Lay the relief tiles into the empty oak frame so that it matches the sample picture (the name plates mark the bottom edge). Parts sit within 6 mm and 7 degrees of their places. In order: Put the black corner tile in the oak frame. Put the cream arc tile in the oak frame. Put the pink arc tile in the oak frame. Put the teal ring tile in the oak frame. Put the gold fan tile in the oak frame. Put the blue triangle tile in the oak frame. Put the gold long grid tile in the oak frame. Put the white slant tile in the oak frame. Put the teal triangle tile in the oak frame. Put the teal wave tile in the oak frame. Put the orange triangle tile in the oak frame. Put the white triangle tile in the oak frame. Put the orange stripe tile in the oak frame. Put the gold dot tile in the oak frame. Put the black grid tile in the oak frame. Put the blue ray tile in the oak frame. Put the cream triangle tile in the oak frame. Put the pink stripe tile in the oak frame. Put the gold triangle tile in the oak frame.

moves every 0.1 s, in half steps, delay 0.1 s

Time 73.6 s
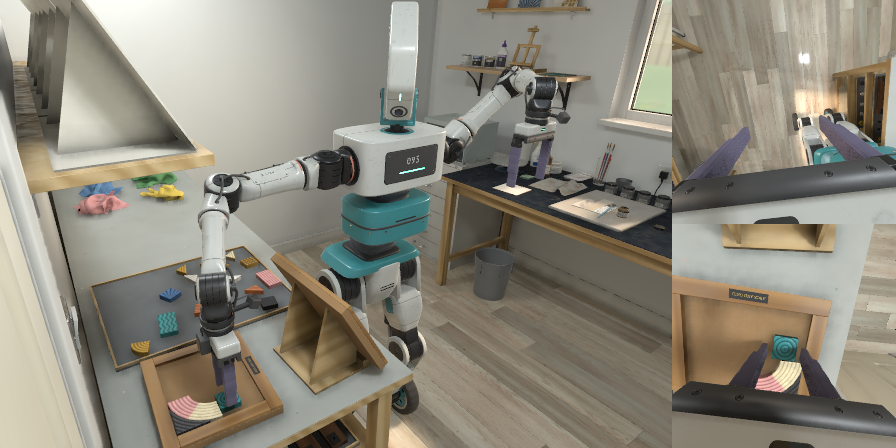C524 R440690439500600500551500414059e429597510 L641608568500600500417500444128e648545643

R500514500
R500506500
R500502500
hold
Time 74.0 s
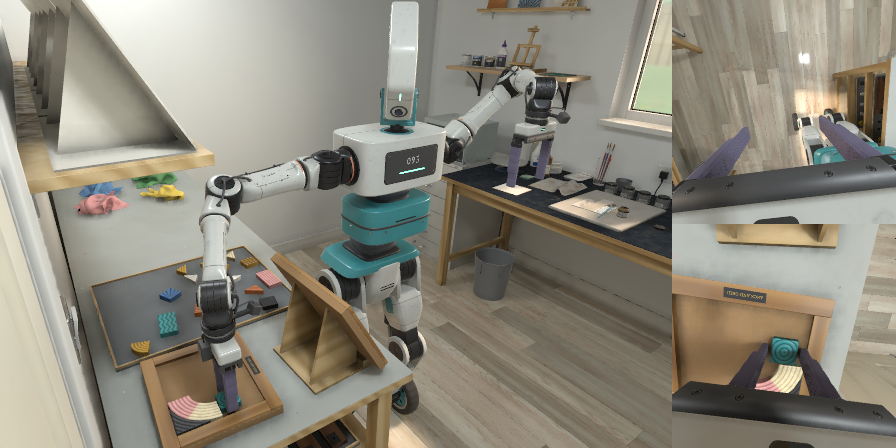C524 R440693439500600500551500414059e431598509 L641608568500600500417500444128e648545643

R500500500502500500477
hold
hold
hold
hold
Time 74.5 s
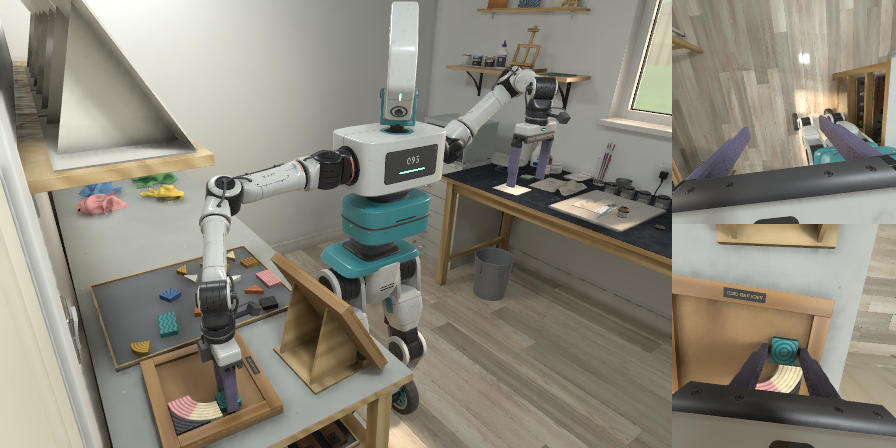C524 R440693439500600501551500414048e431598508 L641608568500600500417500444128e648545643

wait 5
R500500502
hold
hold
R500500500
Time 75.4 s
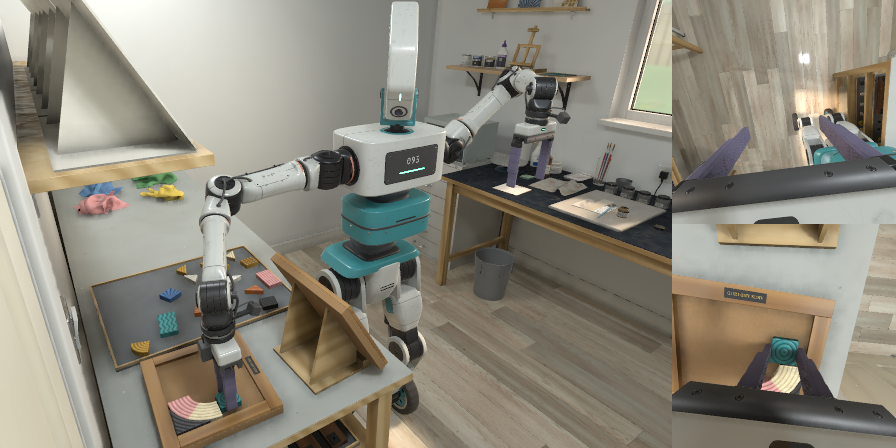C524 R440693439500600501551500414046e431598508 L641608568500600500417500444128e648545643

hold
R500496500
R500476500
R500460498
R507470489
R514490482
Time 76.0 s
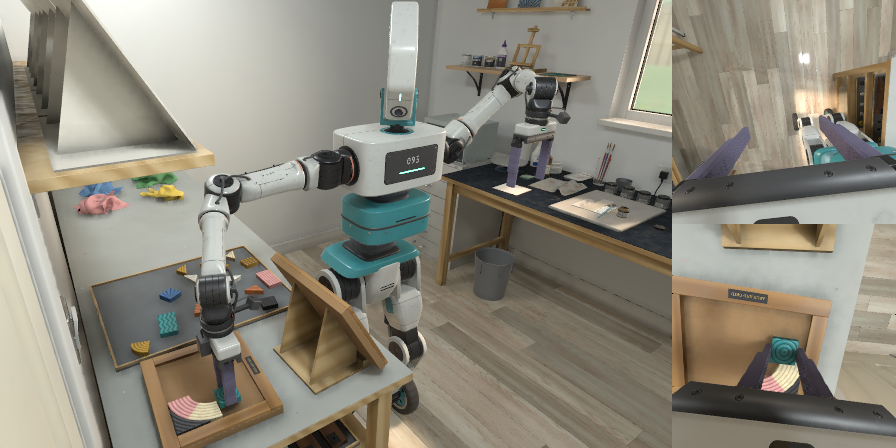C524 R440688439500600500551500414046e430597510 L641608568500600500417500444128e648545643

R513502487
R505506493
hold
hold
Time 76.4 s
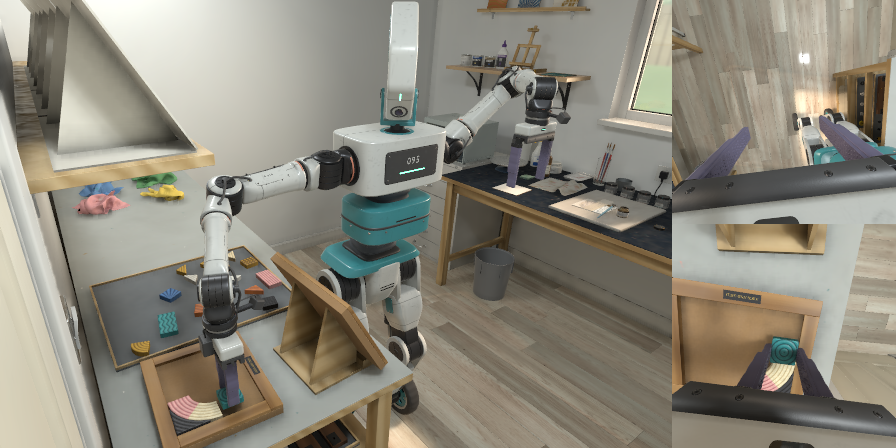C524 R442688436500600501551500414046e432598507 L641608568500600500417500444128e648545643

hold
R500508500498502502500
R500514498
R500514498
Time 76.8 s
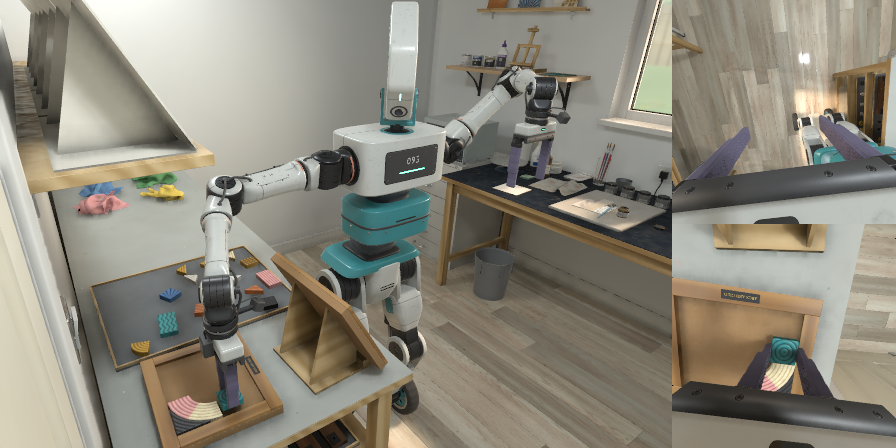C524 R442689436499600500550500413046e432598507 L641608568500600500417500444128e648545643

R500510498
R499514494
R497518490500500500510
R497512492500500500506
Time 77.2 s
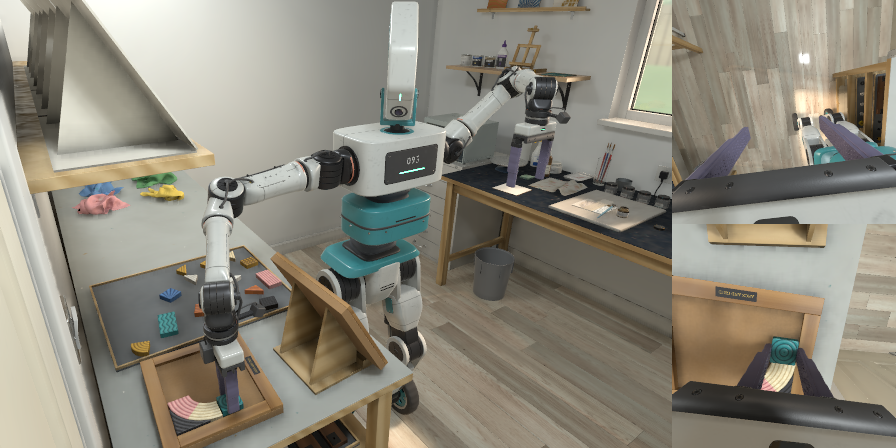C524 R442692435499600500550500414046e433598506 L641608568500600500417500444128e648545643

hold
hold
hold
hold
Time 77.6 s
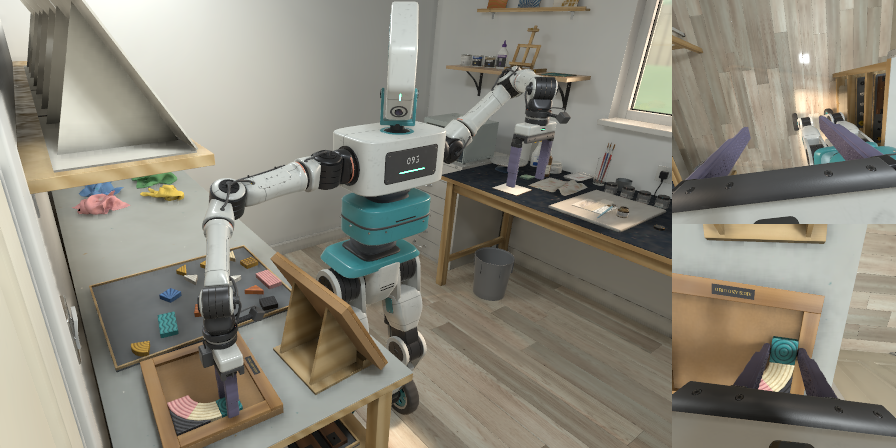C524 R441693435499600500550500413052e434599504 L641608568500600500417500444128e648545643

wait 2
R500478500
R496462502500502500506
R482476516500508500500
R459498533500518500500
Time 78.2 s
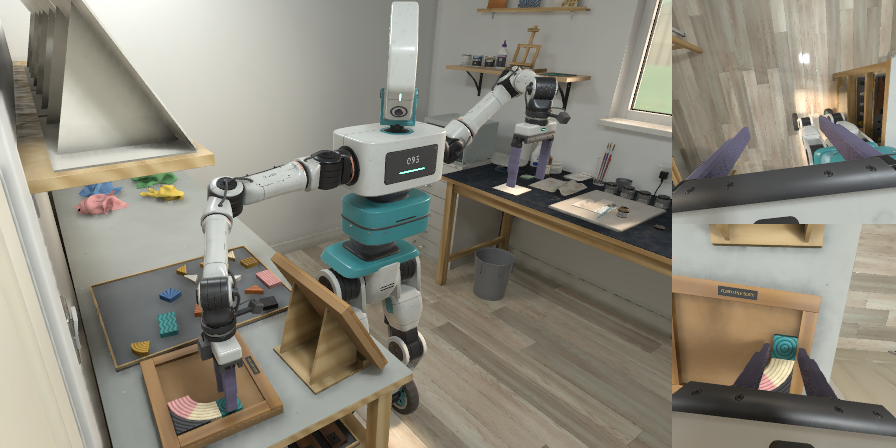C524 R441688435499600499549500413052e433598506 L641608568500600500417500444128e648545643

R433506552500528500500
R415502566500536498500
R405500573500540498500e457488569
R406500575502542500500e465492568
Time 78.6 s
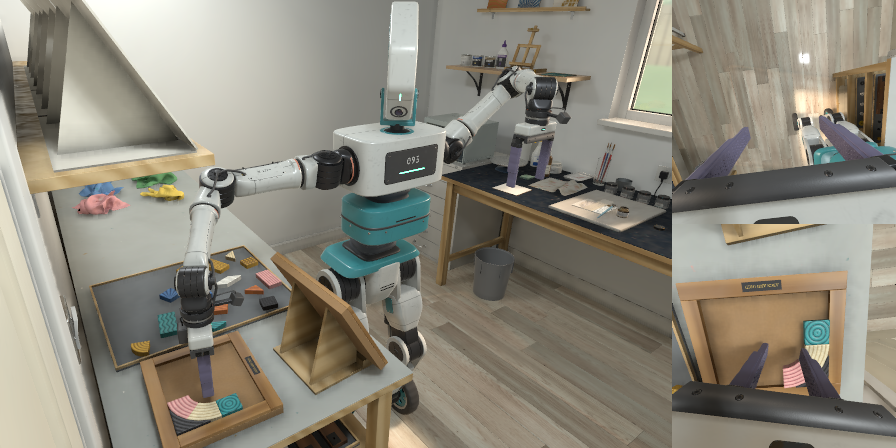C524 R422688450500600499523499403058e423595521 L641608568500600500417500444128e648545643

R405500573502542500500e473494563
R403500573500542500500
R404500575500542500500
R404500575500542500500
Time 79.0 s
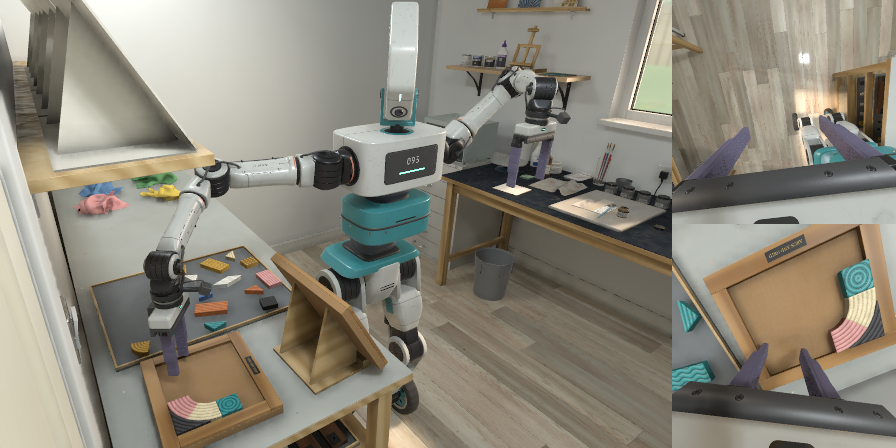C524 R403688464500600500495500400058e419594531 L641608568500600500417500444128e648545643

R403500573500540500500e488498542
R405500573502540500500e492508539
R420502563500536500500
R435502549500528502500
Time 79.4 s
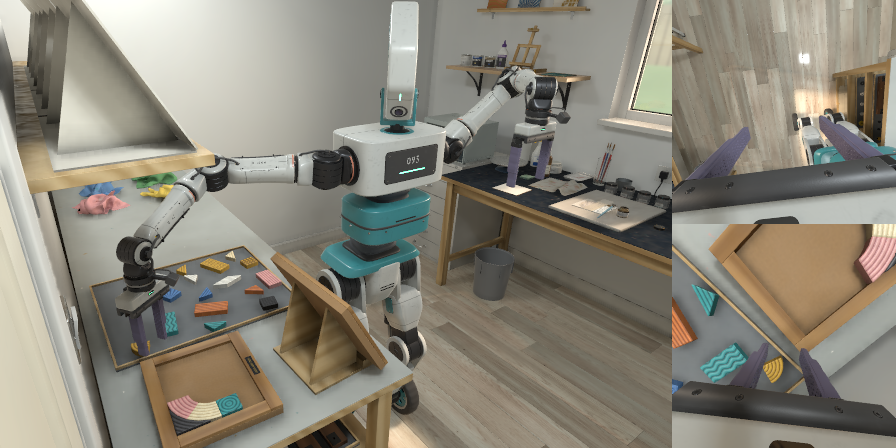C524 R382689480500600500464500407058e416593541 L641608568500600500417500444128e648545643

R454506535500518502500
R470512523500512500500
R483512512500508500500
R494510503
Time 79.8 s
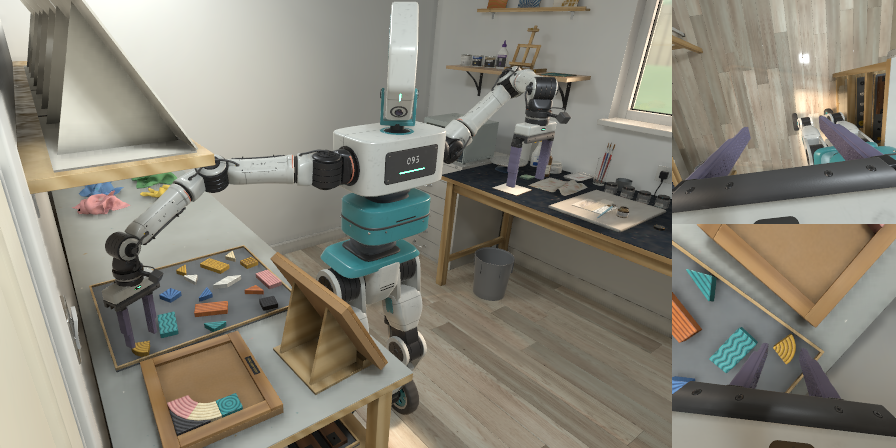C524 R373690487500600499452499412058e415595543 L641608568500600500417500444128e648545643

R498508500
hold
hold
hold
R500514500
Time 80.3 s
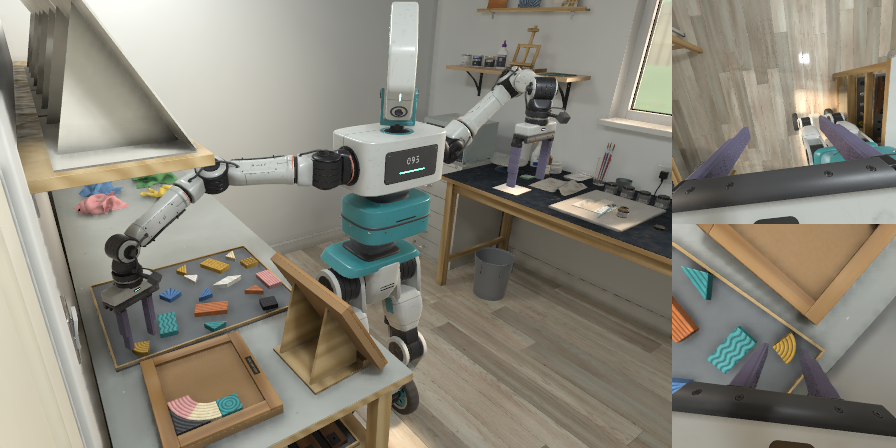C524 R373692487500600499451499413058e416596543 L641608568500600500417500444128e648545643

R498526498502500500500
R498522496
R500514498
hold
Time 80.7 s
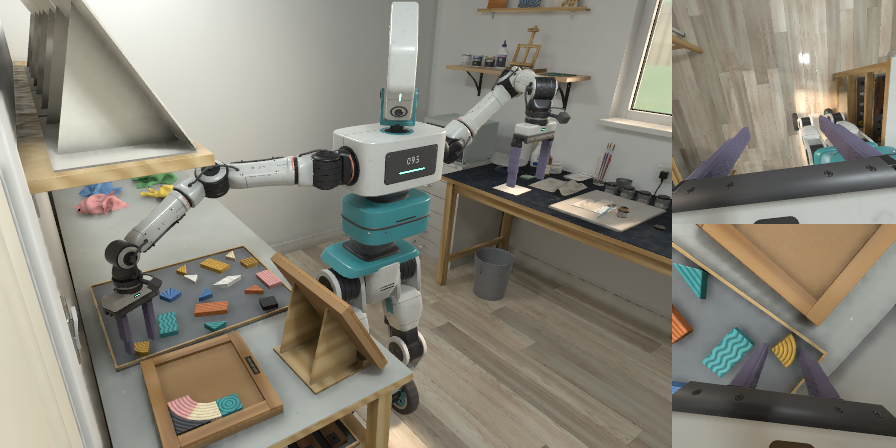C524 R372696487500600500451500413058e416598540 L641608568500600500417500444128e648545643

hold
R500500500500500500477
hold
hold
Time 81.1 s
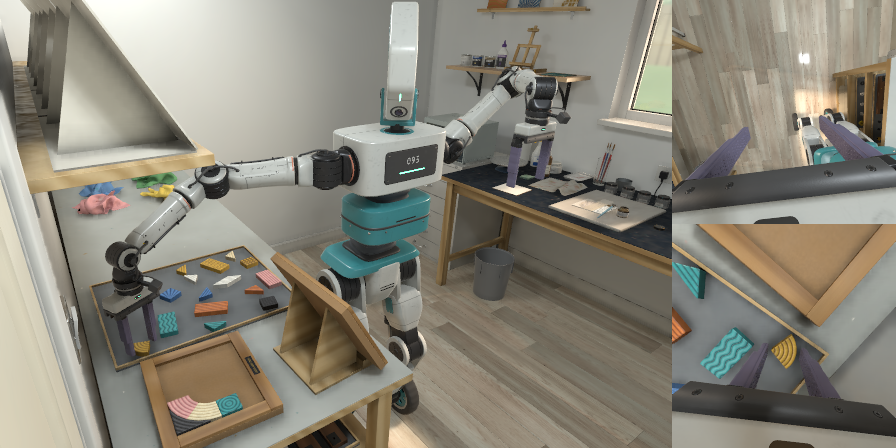C524 R372696487500600500451500413056e416598540 L641608568500600500417500444128e648545643

hold
hold
hold
R500476500
R504454498
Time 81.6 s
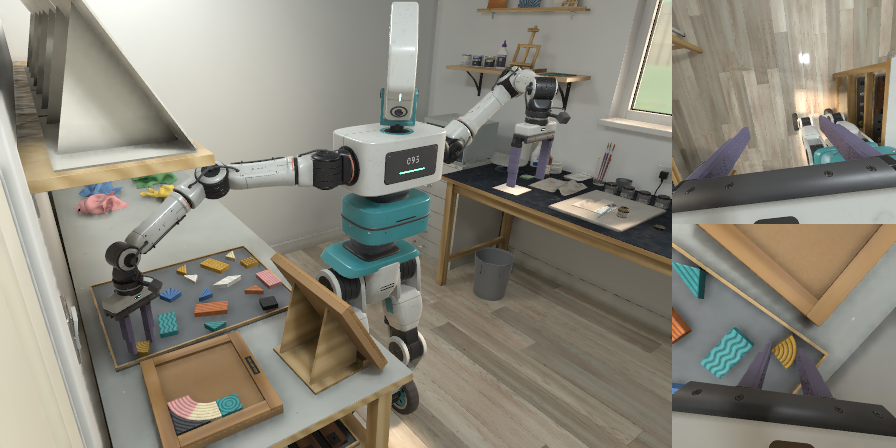C524 R373696487500600500451500413045e416598540 L641608568500600500417500444128e648545643

R519450486500498500500
R541458467500494500500
R565478447500490500500e501490490
R583494431500488500500
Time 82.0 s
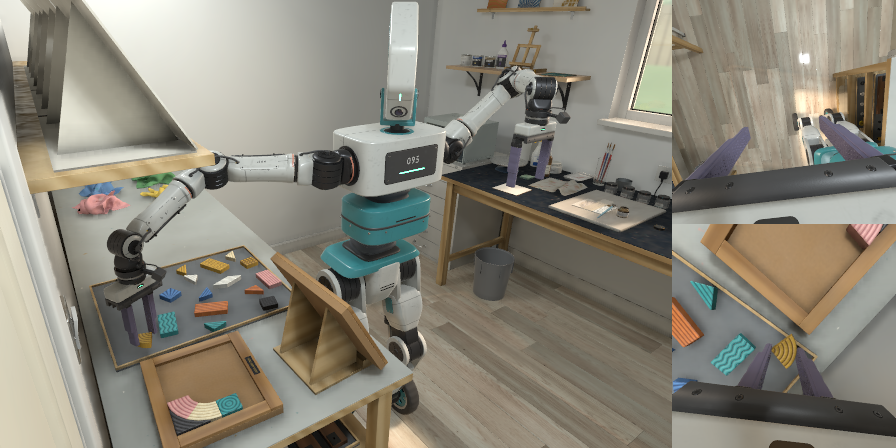C524 R379686482499600500454500411045e416592542 L641608568500600500417500444128e648545643

R592500422500488500500
R594500423500488500500
R594500423500488498500
R594500423500488498500e518514444
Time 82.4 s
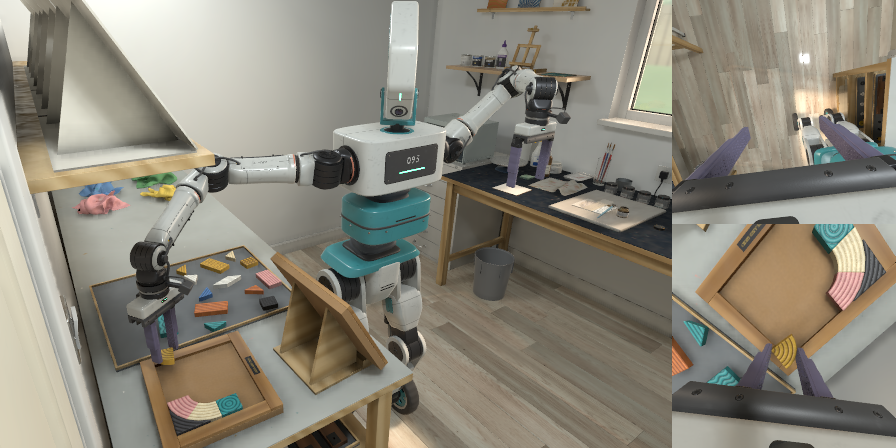C524 R399686465499600500463500407045e418591534 L641608568500600500417500444128e648545643

R590502426500488500500e522516443
R585500430498488500500e522514445
R570502442498490500500
R555502454500492498500
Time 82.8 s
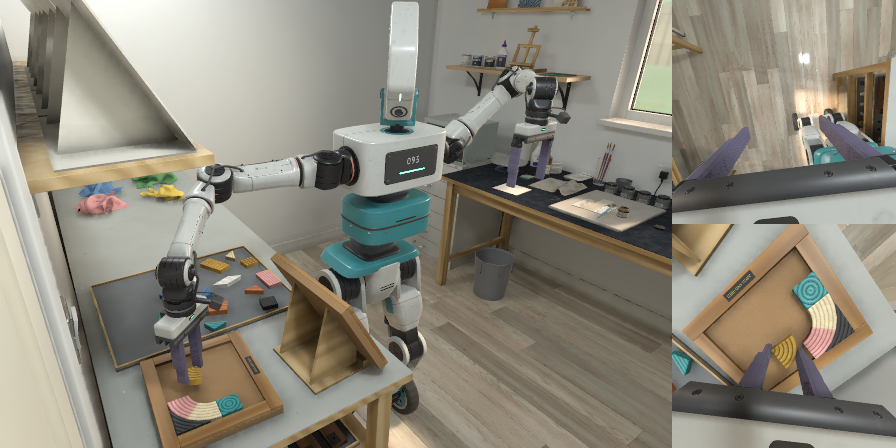C524 R419686449499600500471500404045e422594522 L641608568500600500417500444128e648545643

R537506470500494498500
R522506481
R509506491
R504506496
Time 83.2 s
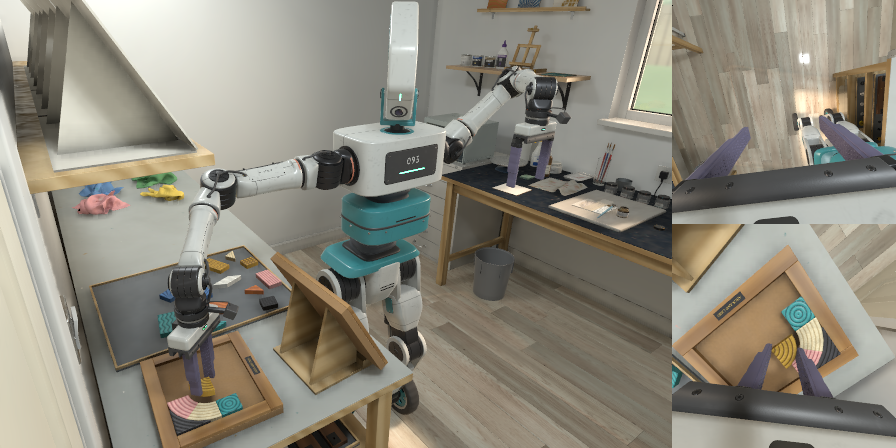C524 R426687443500600500474500403045e426596514 L641608568500600500417500444128e648545643

R502504498
hold
R500500500
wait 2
R500508500500498502500
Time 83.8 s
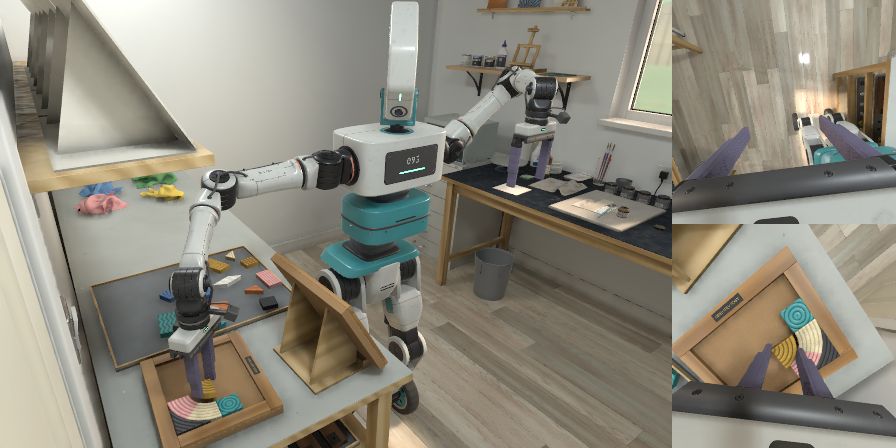C524 R426688443500600500474500403045e427596514 L641608568500600500417500444128e648545643

R498514500
R500512498
R502508496
R499508494
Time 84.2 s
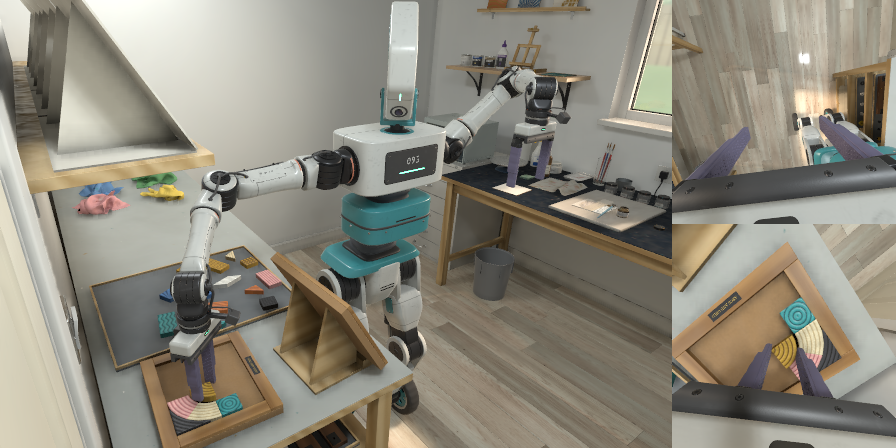C524 R426690442499600500475500403045e428596513 L641608568500600500417500444128e648545643

R495510492500500500510
R495506494500500500506
hold
hold
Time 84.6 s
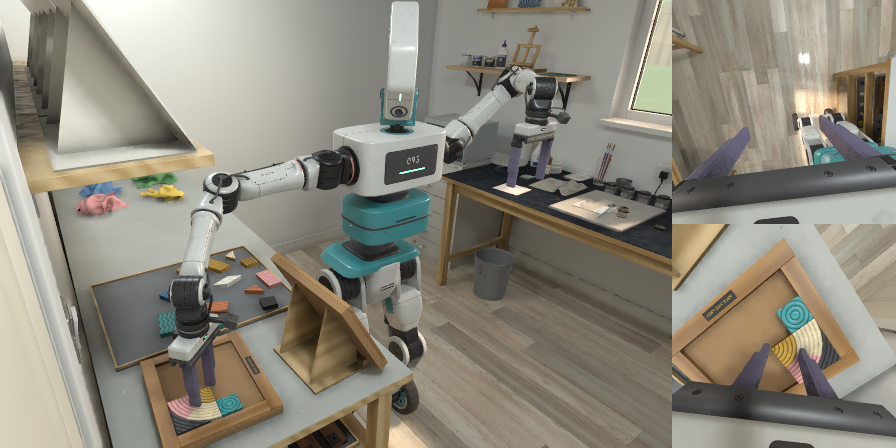C524 R425692441499600500475500403053e429597511 L641608568500600500417500444128e648545643

hold
hold
R500482500
R500464500
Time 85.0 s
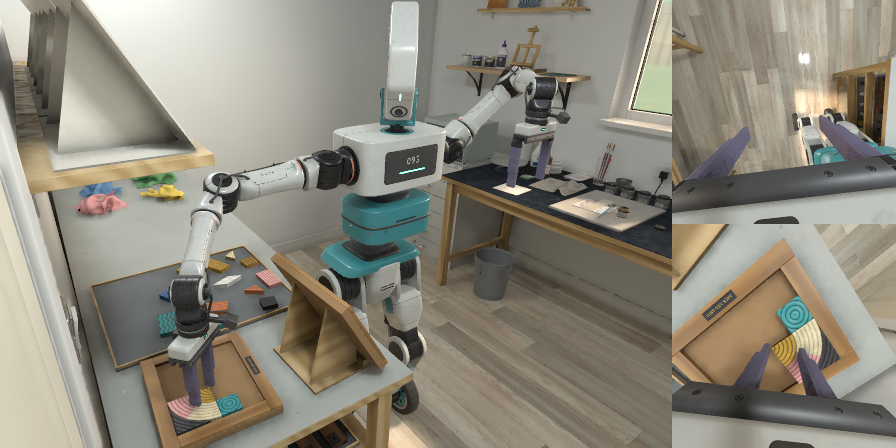C524 R426691441499600500475500403051e428597511 L641608568500600500417500444128e648545643

R500458500
R502462500
R500476500
hold
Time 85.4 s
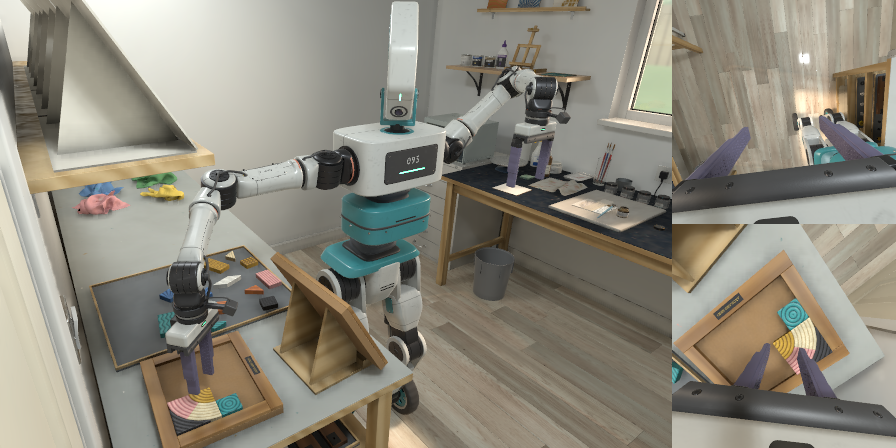C524 R426682441499600500475500403051e427596514 L641608568500600500417500444128e648545643

hold
hold
B501500500
B507500500
B520500500
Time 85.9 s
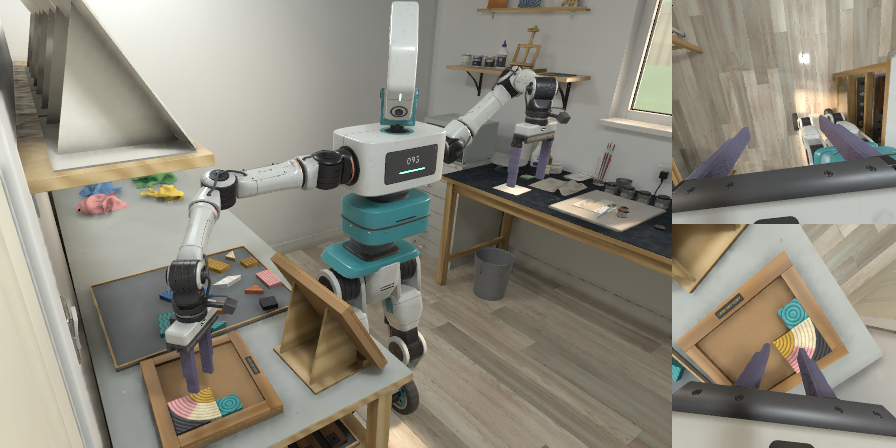C524 R426682441499600500475500403051e427596514 L641608568500600500417500444128e648545643

B534500500
B545500500
B553500499
B558500499
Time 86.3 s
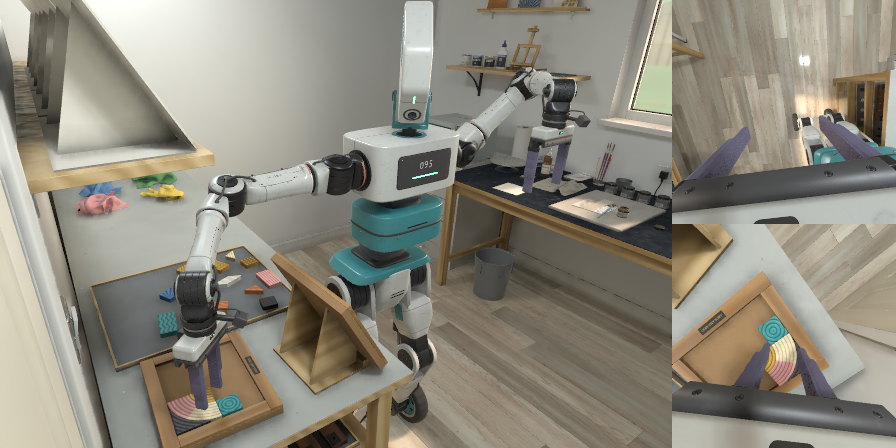C524 R435682427500600500475500403051e434596503 L650608555500600500417500444128e655545632

B560500500
B558500500
B552500499
B542500499
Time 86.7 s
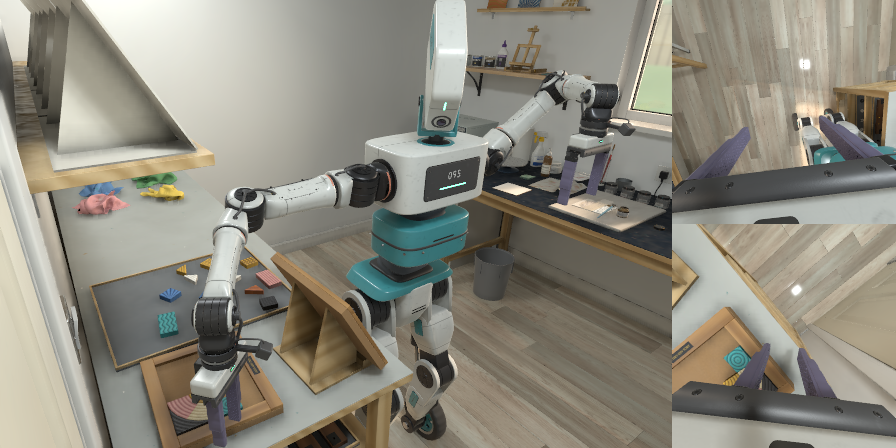C524 R449682406499600500475500403051e449596481 L665608532500600500417500444128e670545610

B530500500
B517500500
B506500499
B500500492
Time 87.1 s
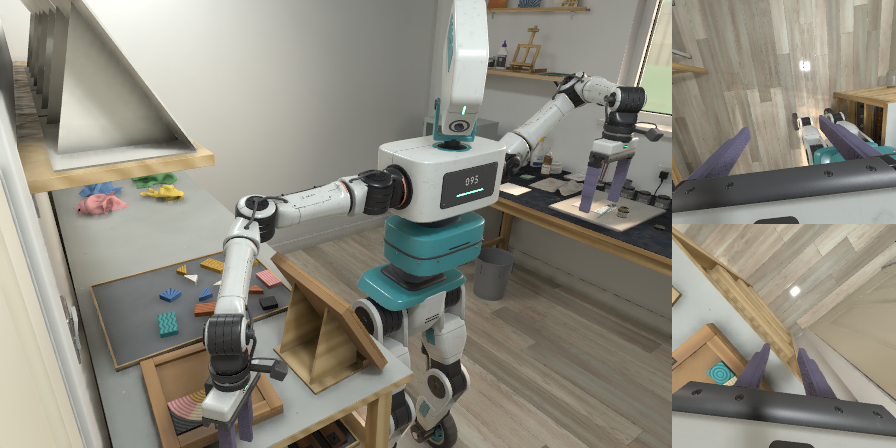C524 R456682396499600500475500403051e457596469 L671608522500600500417500445128e678545597

B499500481
B499500469
R498502500 B500500459
L500500498 B501500449
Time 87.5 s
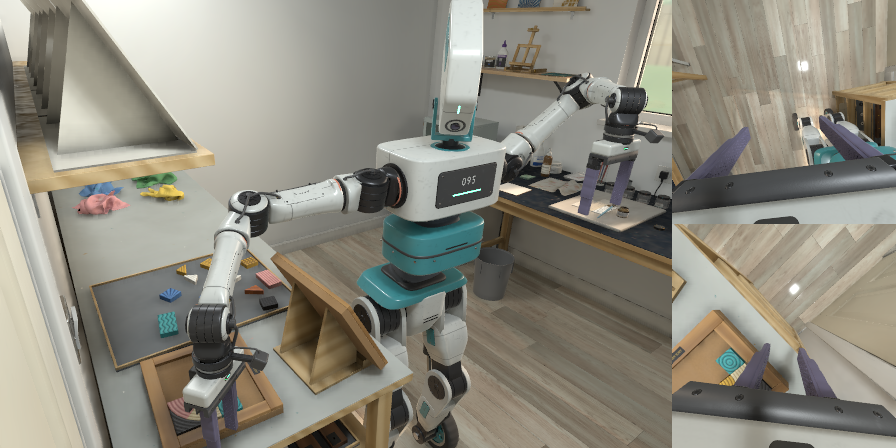C524 R441682407499600500467500406051e449596479 L667608514500600500412500452128e681545588

R498500502 B501500441
B500500435
R498500501500502500500 L498500501 B500500430
L498500501 B500500426
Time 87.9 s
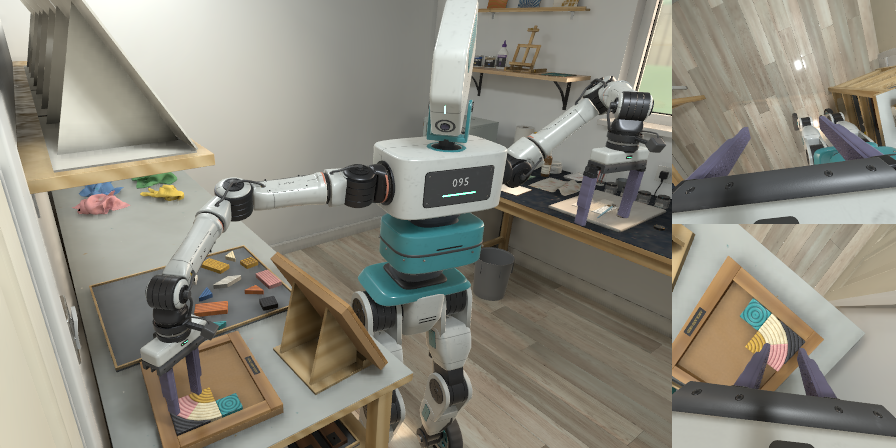C524 R418682431499600500451500413051e440596497 L659608497500600500405500468128e685545570

B500500424
B500500424
B500500426
B500500429
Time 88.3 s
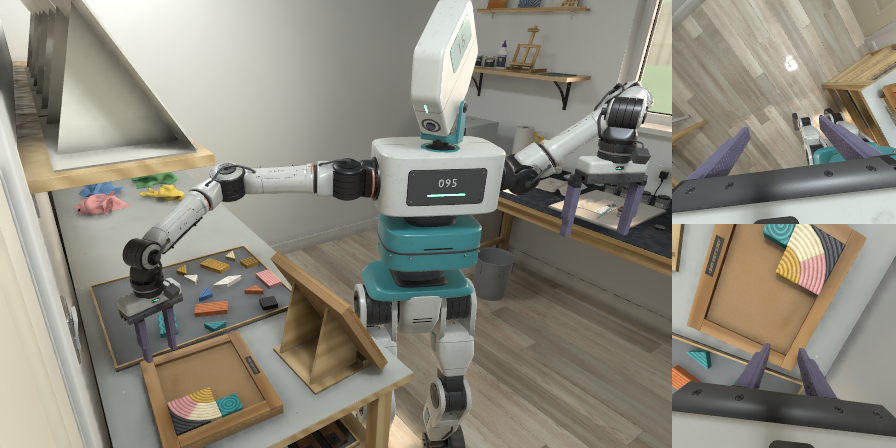C524 R393682469499600500431500427051e430596528 L643608476500600500400500491128e685545542

B500500434
B500500441
R501500499 B500500449
B500500458
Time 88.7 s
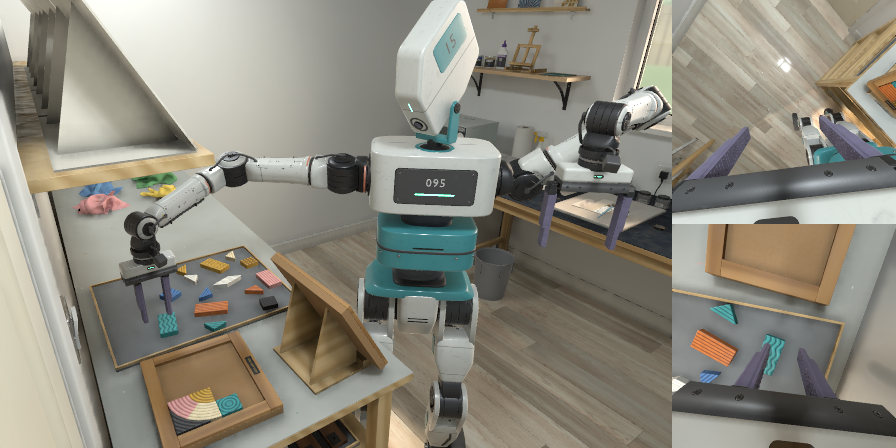C524 R378682507500600500417500444051e427596561 L624608462500600500401500512128e678545513

B500500468
R501500498 L502500501 B500500478
B500500490
R501500496500498500500 L503500500
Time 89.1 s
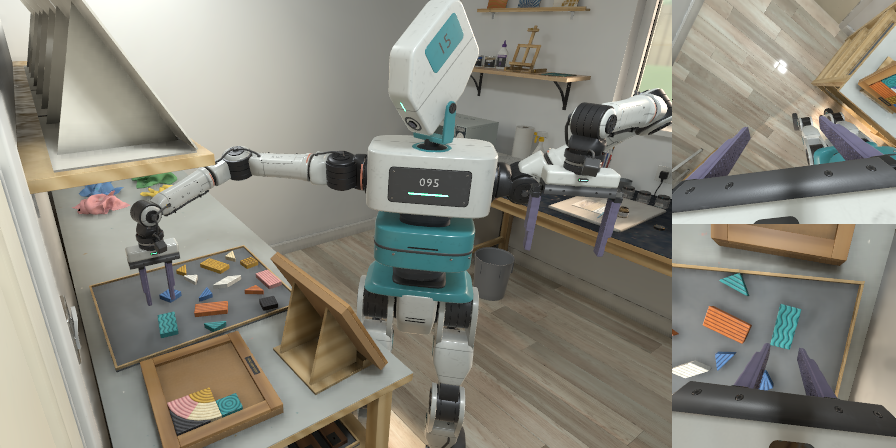C524 R376682521500600500413500450051e428596571 L617608458500600500402500519128e675545506

hold
hold
R499500502
hold
